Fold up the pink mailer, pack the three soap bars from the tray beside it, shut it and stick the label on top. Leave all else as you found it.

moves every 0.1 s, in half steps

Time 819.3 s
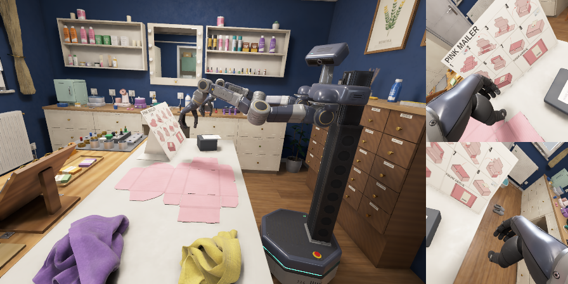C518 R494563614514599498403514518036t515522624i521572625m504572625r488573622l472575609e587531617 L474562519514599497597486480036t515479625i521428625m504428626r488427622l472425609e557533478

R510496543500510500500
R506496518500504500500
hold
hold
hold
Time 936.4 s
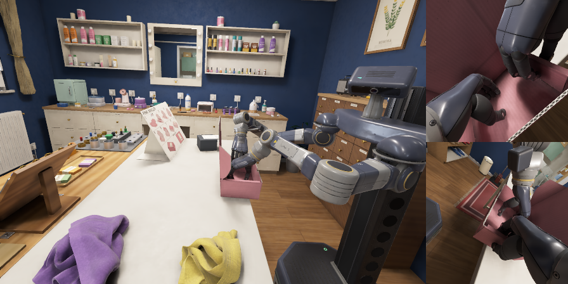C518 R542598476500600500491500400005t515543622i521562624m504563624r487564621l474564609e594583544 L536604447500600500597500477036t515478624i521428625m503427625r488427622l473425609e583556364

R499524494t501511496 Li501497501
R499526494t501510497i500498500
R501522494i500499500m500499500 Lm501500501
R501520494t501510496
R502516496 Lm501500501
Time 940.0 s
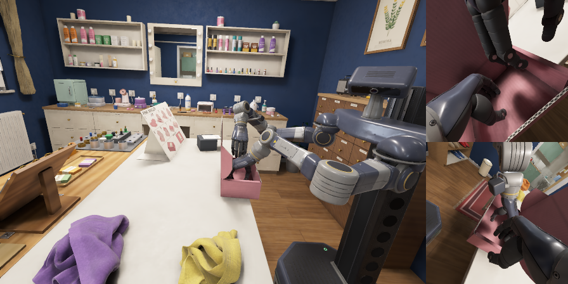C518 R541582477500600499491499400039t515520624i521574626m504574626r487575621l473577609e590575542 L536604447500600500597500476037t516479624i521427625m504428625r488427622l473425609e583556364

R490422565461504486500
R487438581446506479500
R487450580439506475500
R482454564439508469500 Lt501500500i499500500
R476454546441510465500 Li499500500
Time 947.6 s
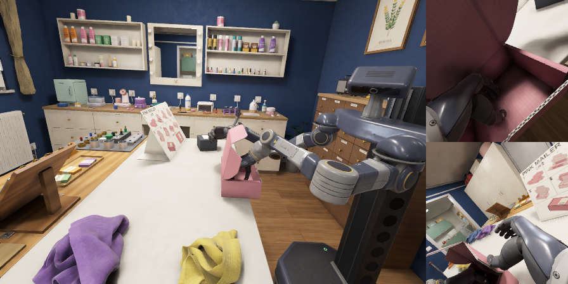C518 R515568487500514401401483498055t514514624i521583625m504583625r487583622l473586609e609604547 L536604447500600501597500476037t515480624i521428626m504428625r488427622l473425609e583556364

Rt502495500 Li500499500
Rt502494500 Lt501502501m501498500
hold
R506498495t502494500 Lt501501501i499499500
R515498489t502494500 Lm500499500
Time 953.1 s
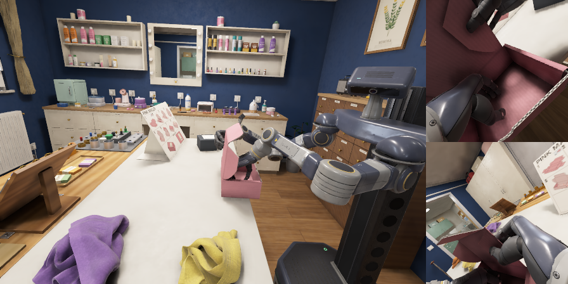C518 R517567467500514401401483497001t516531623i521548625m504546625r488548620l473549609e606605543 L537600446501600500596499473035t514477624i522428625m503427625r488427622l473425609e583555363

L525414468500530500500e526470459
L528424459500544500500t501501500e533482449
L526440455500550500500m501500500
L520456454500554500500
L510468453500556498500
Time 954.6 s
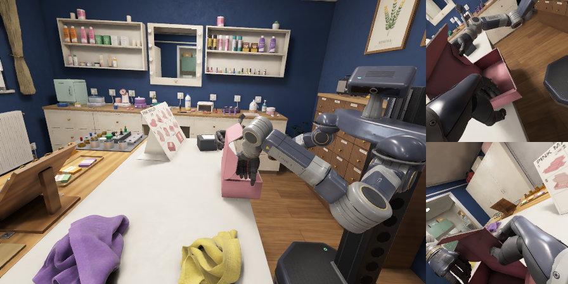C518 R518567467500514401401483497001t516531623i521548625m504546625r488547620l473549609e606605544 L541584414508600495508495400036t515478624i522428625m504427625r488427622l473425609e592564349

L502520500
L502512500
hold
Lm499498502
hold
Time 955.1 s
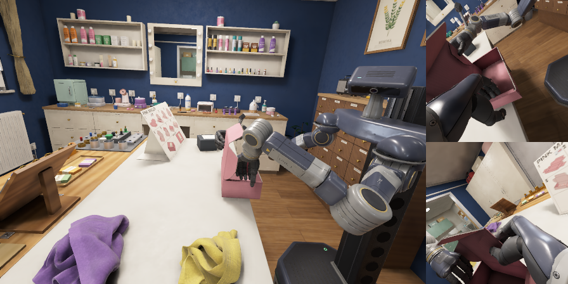C518 R518567467501514401401483497001t516531623i520548625m504546625r488547620l473549609e606605544 L541586415507600496508496400035t515478624i522428625m504429624r488427622l473425609e592566349

Lm499498503
Lm500497503
Lm500497503
Lm500496503
R500502500 L515496491500500500500t500509501i499491500m500486503r500491500l500492500
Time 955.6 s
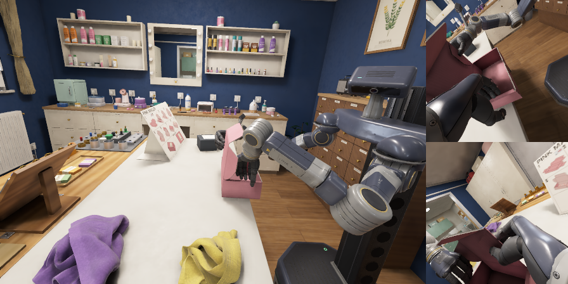C518 R518567467501514401401483497001t516531623i520548625m504546625r488547620l473549609e606605544 L541585415507600496508496400035t515478624i522428625m504429625r488427622l473425609e592566349

R500504500 L540474480504500500500t500512500i499489500m500482502r500489500l500491500
L547462462520498498500t500510500e538516458
L529470439540498500500i500496500m500498499l500496500e552548453
L510482429554498497500m500503499e551568463
L498486434558496493500m500504499
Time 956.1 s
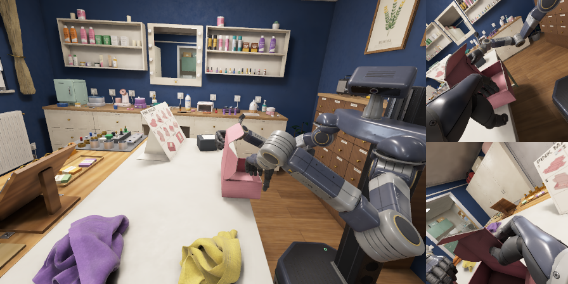C518 R518567467500514401401483497001t516531623i520548625m504546625r488547620l473549609e606605544 L548579404507597523509522403059t515489624i521417626m504415626r488417622l473415609e603575339

Rt500530488i498480489m502486491r500499500 L491486445555494485500
L482484455550494475500
L473484464545492466500
L465484471541492460500
L462484477538492456500e476500522
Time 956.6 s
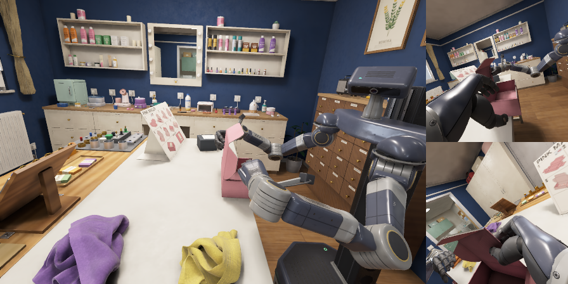C518 R518567467500514401401483497001t516530624i521547624m504546625r488546620l473549609e606605544 L542573393528569567530560426058t515490624i521417626m504416626r488417622l473415609e603585342

L458484484536490455500
L449486493532484455500
L436486504526476457500
L425486517520470460500
R502504500 L420484529517468462500e486502517
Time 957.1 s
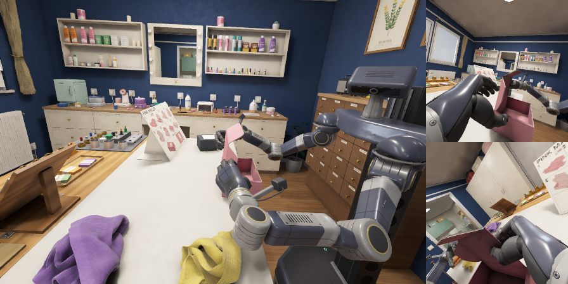C518 R518567467500514401401483497001t516530624i521547624m504546625r488546620l473549609e606605544 L525568394533535588567557453058t515490624i521417626m504416626r488417622l473415609e597586348

L423488539515466464500e495510511
L432490544513462463500e508522501
L450498549510460459500e525536492
L475506553510460459500e544540478
L502508546507468469500e546536476
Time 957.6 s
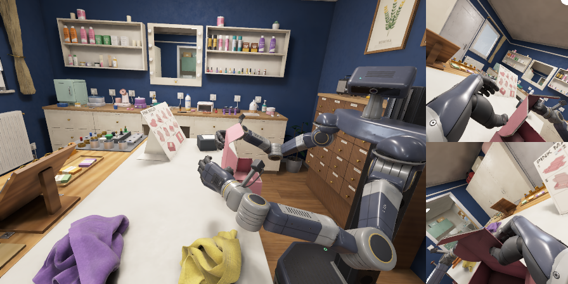C518 R518567467501514401401483497001t516530624i521547624m504546625r488546620l473549609e606605544 L511567407510516598594531485058t515490624i521417626m504416626r488417622l473415609e601592347

L525504534505484486500e537528483
L533502527
Rt499531487m502486491r500498499 L535504527
L533502529498500500500
L527502532
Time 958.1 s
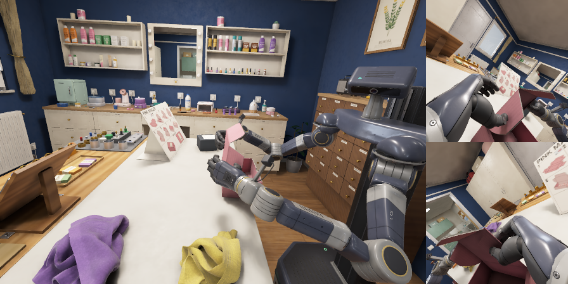C518 R518567467501514401401483497001t516530624i521547624m504546625r488545620l473549609e606605544 L518568413507515599596527490057t515489624i521417626m504416626r488417622l473415609e609598343

L521502534
L518502539t500502500
L510500541
L504498546e489496507
L498498546e485492507
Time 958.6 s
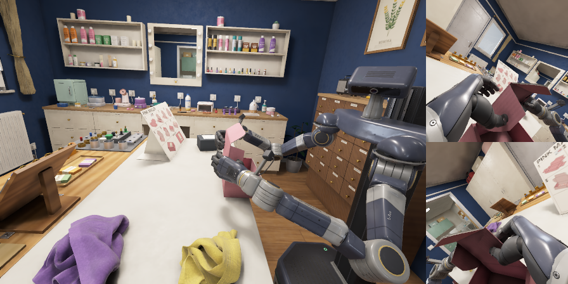C518 R518567467501514401401483497001t516530624i521547624m504546625r488545620l473549609e606605544 L521568423507515599596527489058t515490624i521417626m504416626r488417622l473415609e609599344

L492498545
L491498535
L495500516t500499501
L500500504
Lt500498501
hold
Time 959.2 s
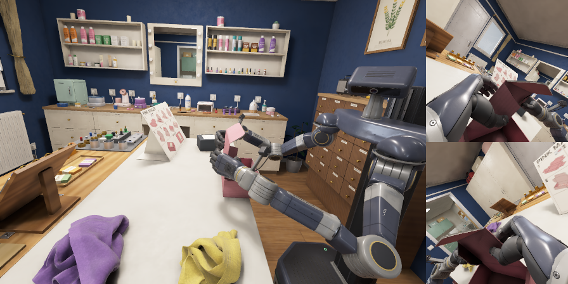C518 R518567467501514401401483497001t516530624i521547624m504546625r488545620l473549609e606605544 L519568430507515599596527489060t515492625i521417626m504416626r488417622l473415609e606598346

Lt500502500i500505500m500505500r500505500l500504500
R502500498 L500498502t500503500
L498498502t500503499i500505500m500505500r500505500l500504500
Lt500502500i500505500m500506500r500505500l500504500
R502500500 L500500500t500502500i500505500m500506500r500505500l500504500
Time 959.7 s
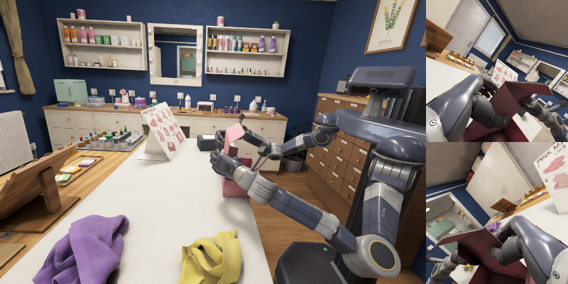C518 R518567467501514401401483497001t515530624i521547624m504546625r488545620l473549609e606605544 L519568430507515599596527489058t515496625i521423626m504423626r488422622l473420609e606598346

L500500500i500505500m500506500r500505500l500504500
Li500506500m500506500r500506500l500504500
L498498500t500501500i500506500m500506500r500506500l500504500
Li500506500m500506500r500506500l500504500
Lt500501500i500506500m500506500r500506500l499504500
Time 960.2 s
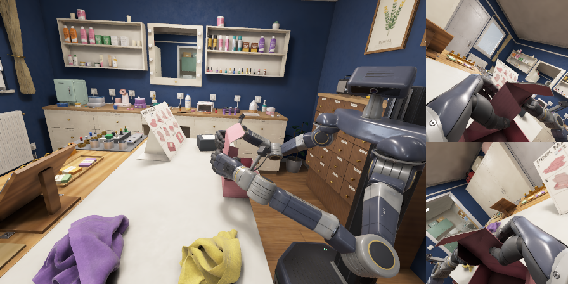C518 R518567467501514401401483497001t515530624i521547624m504546625r488545620l473549609e606605544 L518568430507515599596527489052t515499625i521431626m504432626r488431622l473426609e605598347

R498500502 L496500504i500506500m500506500r500506500l499504500
R495500509 L491500513i500506500m500506500r500506500l500504500
R486500521 L484498524i500506500m500506500r500506500l500505500
R475500534 L475498536t499500500i500506500m500506500r500506500l500505500
R464500547 L464500547i500506500m500506500r500506499l500505500
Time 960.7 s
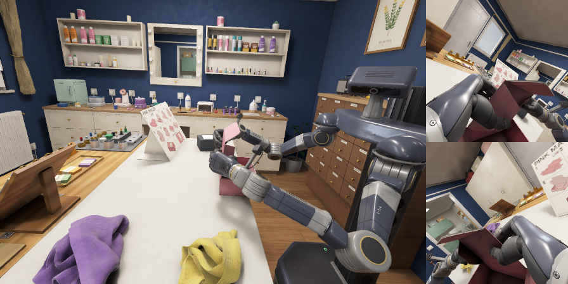C518 R514567471501514401401484497001t516530624i521547624m504546625r488545619l473549609e605604543 L514568434507515599596527489044t515500625i521441626m504442626r488441622l472433609e601597350

R457500556 L457500556500500500500t500501500i500506500m500506500r500506499l500506500e456484542
R453500561 L455500560i500507500m500506500r500506500l500506500e454480546
R453500561500502502500 L453498561t500492501i500504498m500502499r500506500l500512500e453480555
R457500558 L457498558e459484556
R461500552 L463498552500500500500t500488500i500503498m500501498r500504500l500509500e465484553
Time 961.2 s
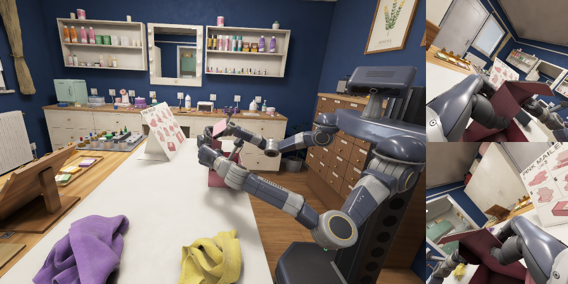C518 R502567487500514401401483497001t516530624i521547624m504546625r488545619l473549609e599597542 L502568450508515599596527488036t515498625i521447625m504448625r488450622l472446610e589592363

R470500541502502500500 L471498537t500491500i500504498e474486543
R480500528 L480498524t500492500i500507498m500502499
R489500515 L489498513t500486499i499514497m500508500r500502500
R497500508 Lt500485499r500501500
Lt500484498i498512496m500506499
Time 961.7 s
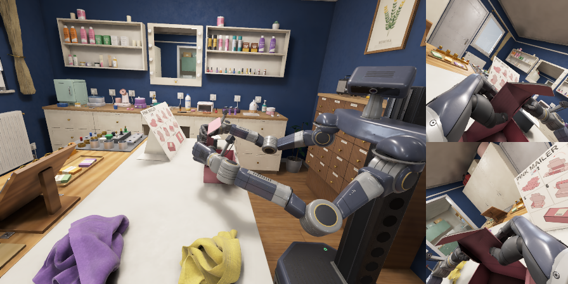C518 R497567493500515401401483498001t516530624i521547624m504546625r488545619l473549609e596593541 L497568456508515599596527488017t515486625i521453624m504455624r488453622l472450610e585590370

R500500502 Lt500486498i498510496
Lt501487497i499511495m501503498
Lt501488498
Li501510495m500501499
Lt500489498i501511495m500502499
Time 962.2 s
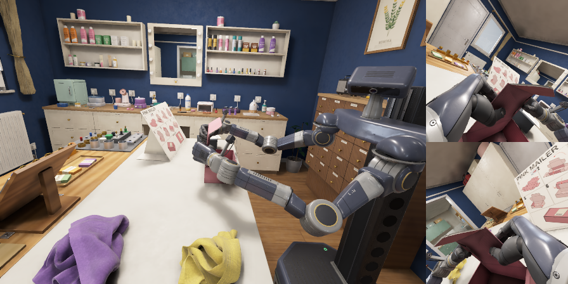C518 R497567493500515401401483498001t515530624i521547624m504546625r488545620l473549609e596593541 L497568457508515599596527489004t515476623i518456623m505458623r488453622l472450610e585590370

Lt500487497
Lt500486497i500512494m500503499
Lt500484496m500503498
Lt499483496i498512494
Lt499482495i498513493
Rt499531487m502485490r501498499 Lt499481495i498514493m501503498
Lt500480494
hold
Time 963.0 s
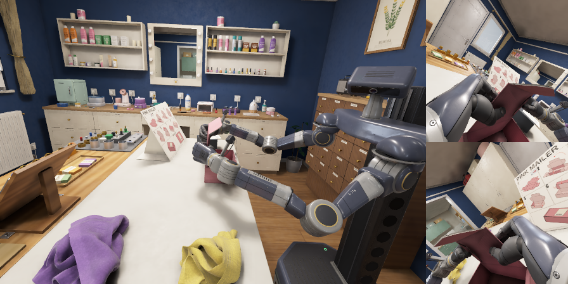C518 R497567493500515401401483498001t515530624i521547624m504546625r488545619l473549609e596593541 L497568456508515599596527489003t516475624i521456624m504458623r488453622l472450610e585590370

Lt500478493i498515492m501504497
hold
Lt500476492i498516491m501505496
L506496495
Lt500474491i498517490m500506496
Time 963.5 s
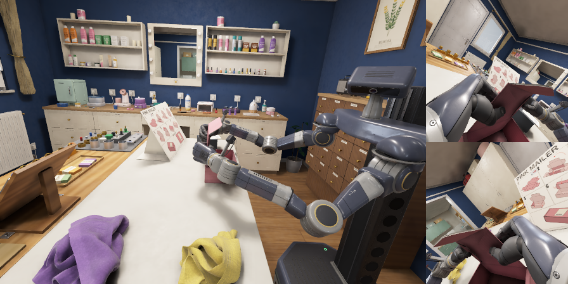C518 R497567493500515401401483498001t515530624i521547624m504546625r488545619l473549609e596593541 L497568456508515599596527488003t516474623i520455624m504458622r488453622l472450610e585590370

hold
Lt500473490i498518490m501507496
Lt500472490
Rt498525491i498484492m502488493r500499500 Lt500476492i498515492m501506496
R506500503t499510497i499494497m501495497 L508498495t500491498i499506497m500502498
R512500503t500499500i500501500m500501500r500501500l500501500 L514498495t500501500i500499500m500499500r500499500l500499500
R516500505t500498500i500502500m500502500r500502500l500502500 L515498493t500502500i500498500m501498500r500498500l500498500
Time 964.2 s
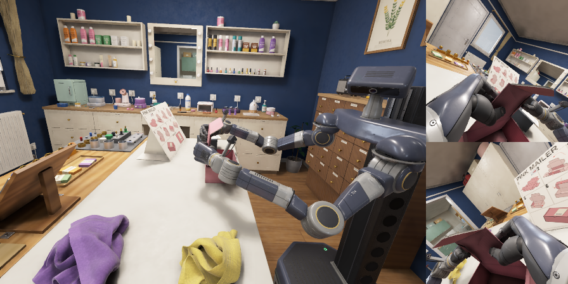C518 R498567493500515401401483498003t516529624i521548625m504547626r488546620l473550609e597593542 L498568456508515599596527488005t516475623i520454624m504457623r488453622l472450610e586591369

R519500508t500497500i500503500m500503499r500504500l500504500 L517498490t500503500i501496501m501497500r500496500l500496500
R517498512t500497500i500504500m500504500r500504500l500505500 L517498488t500503500i501495501m501496500r500495500l500495500
R516498517t499492500i500515501m499518499r500516501l499514501 L517498484t500508500i500485500m500479501r500481501l500483500
R514498525t499491500i500520500m500518500r500514501l499517500 L514498473t499506500i501479500m500477502r500485500
R511498535t499492500i500520499m501515499 L510498461i500480499m499483501l500490500
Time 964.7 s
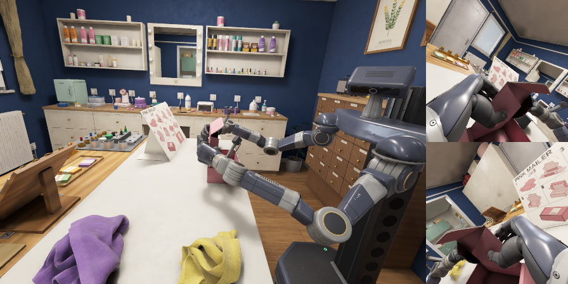C518 R502568497499515401401483498028t515520624i521563626m503563625r488560621l472563610e600596544 L502568452508515599596527489031t516484624i521438625m505438624r488437622l472435610e589593364

R506498548t500498500i500507499m501506500r500508501l500507499 L507498449i500491500m499493501r500494499l500494499e512502477
R503496558t500503500i500499500r500506500l500503500 L505500441t499498500i499500500e514500475
R502498568t500507500 L504498431t500495501i500504501e514500477
R502498570t500508500m500499500 L503498427t500493500l500499500e514502479
R502498546i500499500 L502500452t500493500e509500487
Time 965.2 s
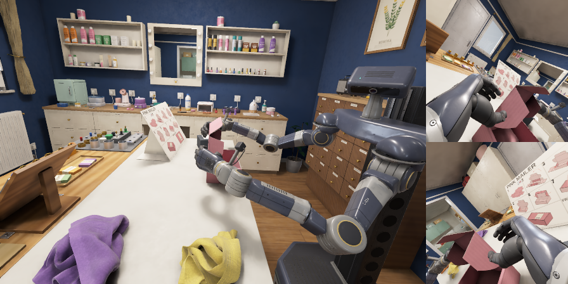C518 R502568512499515401401483498033t515521624i521569625m504569625r488568621l472571609e600591548 L503567438507515599596527489036t515482624i521431625m504431625r488431621l472429609e593593357

R501496516 L500500482t500494500
L502498498
hold
Lt500499500
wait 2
R504498498
hold
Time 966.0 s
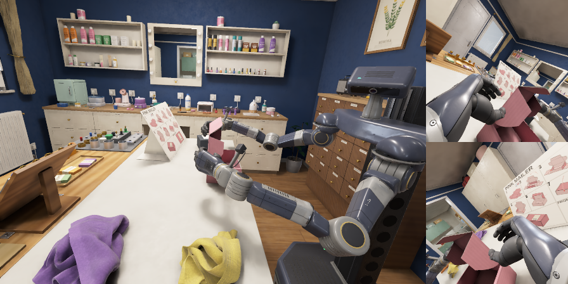C518 R502567516499515401401483498028t515526624i521569625m504568625r488568621l472571609e600590548 L503568433508515599596527488029t515475624i521432626m504431625r488431621l472429609e594593356

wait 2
R502496500 L502496500
R502488500e500486502 L502488500e498490504
R504476498e500474502 L504478500e498478504
R504466498e498464498 L504466500e498468504
R504456500e496458498 L504456498e498460502
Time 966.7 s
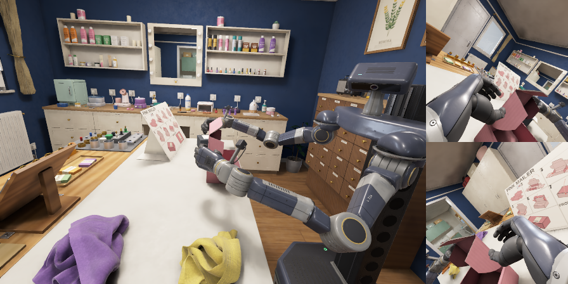C518 R502563516499515401401483498028t515526624i521569625m504568625r488568621l472571609e600585548 L503563433508515599596527488029t515475624i521432626m504431625r488431621l472429609e594589356

R502448500e496452498 L502448498e496454502
R502448498e496452498 L502448500e496452502
R502452498e496454498 L502452500e496454502
R502458498e498458498 L502458500e498460502
R502462500e498462496 L502462500e498462504
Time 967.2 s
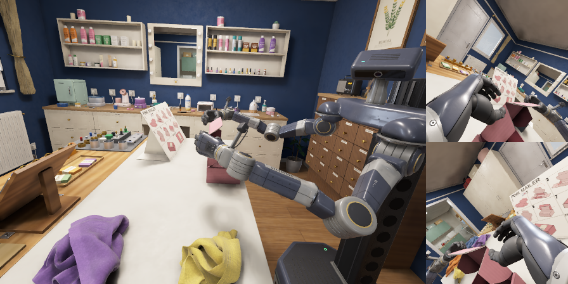C518 R502550516499515401401483498028t515526624i521569625m504568625r488568621l472571609e600573549 L503550433508515599596527488029t515475624i521432626m504431625r488431621l472429609e593577356

R504462500e498460496 L502460500e498462504
R504458498e498458498 L504458500e498458502
R504458498e498458498 L504460500e498460502
R502458500e498458498 L502460498e498460504
R502460500e496458496 L502458498e498460504
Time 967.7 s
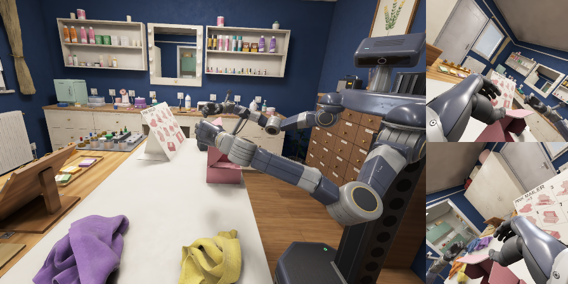C518 R502539516499515401401483498028t515526624i521569625m504568625r488568621l472571609e600562549 L503540433508515599596527488029t515475624i521432626m504431625r488431621l472429609e593566356

R502460500e498458496 L502458500e498460504
R504458498e498458498 L504458500e498458502
R504458498e498458498 L504458500e498458502
R504458498e496456498 L504458498e498458504
R502458500e496456496 L502458498e498458504
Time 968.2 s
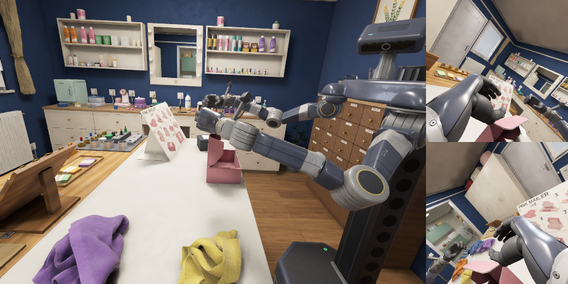C518 R502528516499515401401483498028t515526624i521569625m504568625r488568621l472571609e600551549 L503528433508515599596527488029t515475624i521432626m504431625r488431621l472429609e594555356

R502462500e498458496 L502462500e498460504
R502470498e498464496 L502472500e499466506
R504482498e498478498 L502484500e498480504
hold
R502498500
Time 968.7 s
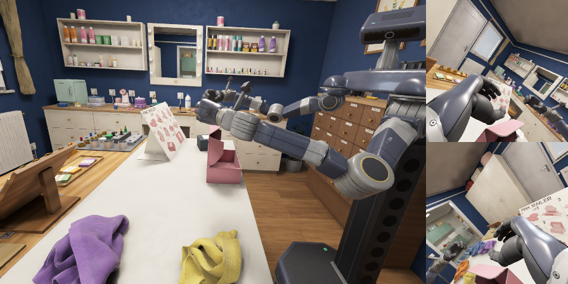C518 R502522516499515401401483498028t515526624i521569625m504568625r488568621l472571609e600544548 L503522433508515599596527488029t515475624i521432626m504431625r488431621l472429609e594548356

hold
hold
hold
hold
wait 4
R535522511513500507500 L529520471489494511500
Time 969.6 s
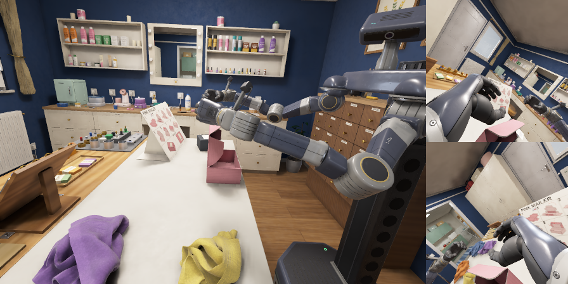C518 R503523516499516401402483498028t515526624i521569625m504568625r488569621l472571609e600544548 L503523433507516598595528488029t515475624i521432626m504431625r488431621l472429609e594548356

R566546524525498512500 L555540445480488520500
R575552529532498515500 L564552434476484520500
R567548528534496517500 L561558440475482516500e578534453
R557546529534496517500 L555566443475480512500e582528456
R553542529534496517500 L551568443475478508500e585524460
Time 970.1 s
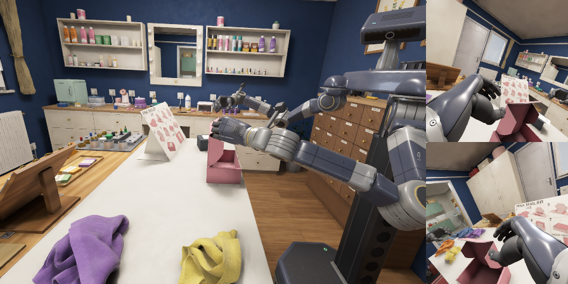C518 R520537524497544410405470489028t515526624i521569625m504568625r488569621l472571609e614554555 L518540416486538592591541497029t515475624i521432626m504431625r488431621l472429609e615558343

R555536529534496517500 L549566443476474504500e585516464
R557530531532494517500 L547564445478472502500e583504466
R555526531532494519500 L544562450478472498500e577490465
R555526529534496519500 L540560450480470496500e569474464
R557526527534496517500 L536558451481470494500e564480474
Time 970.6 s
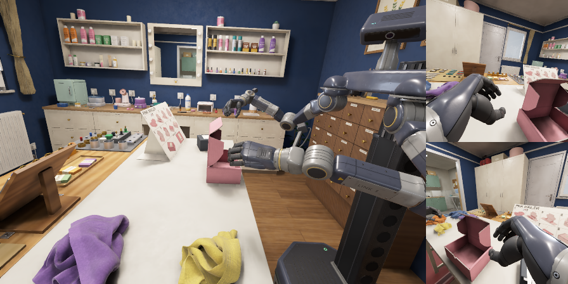C518 R535547533490569428412460474028t515526624i521569625m504568625r488569621l472571609e626558559 L528558401463555575590541514029t515475624i521432626m504431625r488431621l472429609e638558333

R559524527534494517500 L536554453481470492500e558514501
R561524529532494517500e551514507 L532550453483470490500
R565526526532494517500e555518503 L527546449483468488500
R569526526532494517500e558522497 L525540445483468486500
R575528525532494519500 L525536443485470485500
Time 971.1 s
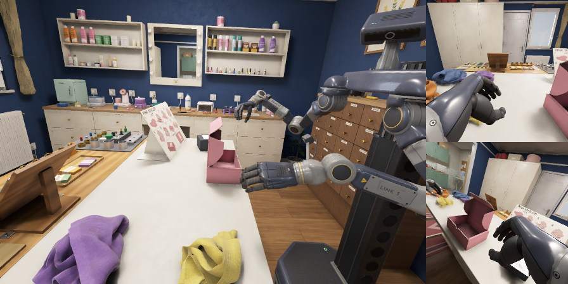C518 R552555542480585451421456457028t515526624i521569625m504568625r488569621l472571609e641563559 L535571387451570553587535535029t515475624i521432626m504431625r488431621l472429609e652569340

R580530523532494519500 L523530442484470483500
R588534518532494517500 L521524440484470481500
R594536513528496516500e571542459 L518514438484472481500
R591536508523496514500e566540454 L518508438486472479500
R558522503515496509500 L516500436486472479500
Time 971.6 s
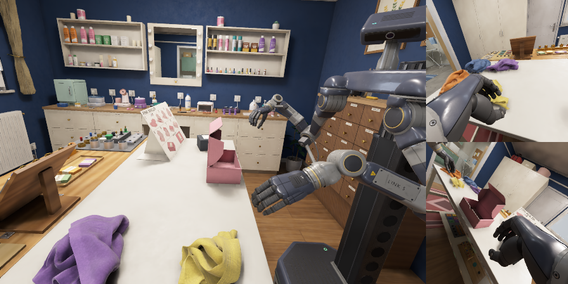C518 R574565547467590473429457444028t515526624i521569625m504568625r488569621l472571609e659575550 L541577369453584529580526554029t515475624i521432626m504431625r488431621l472429609e655574345

R520506500 L514494436486474477500e471470471
L512486437488476475500e462458459
L510480437487476473500e456452458
L512474437487476473500e452446460
L512470437487478473500e452440462
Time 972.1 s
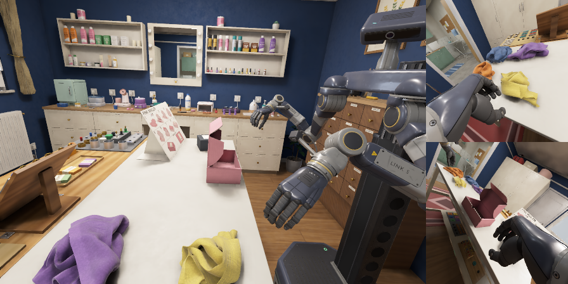C518 R575565547467591473430458442028t515526624i521569625m504568625r488569621l472571609e660575548 L544572351470595509571515569029t515475624i521432626m504431625r488431621l472429609e645563335

L512466439489480471500
L510462437489482469500
L510460437491486467500
L511460441493488468500
L507472463496492480500
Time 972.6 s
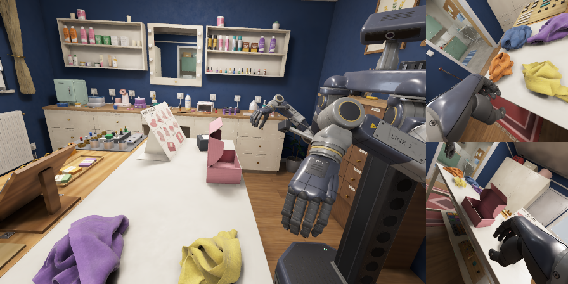C518 R575565547467591473430458443028t515526624i521569625m504568625r488569621l472571609e660575548 L548563334498600499563502578029t515475624i521432626m504431625r488431621l472429609e633546328

hold
hold
L504498500
hold
hold
R502500502
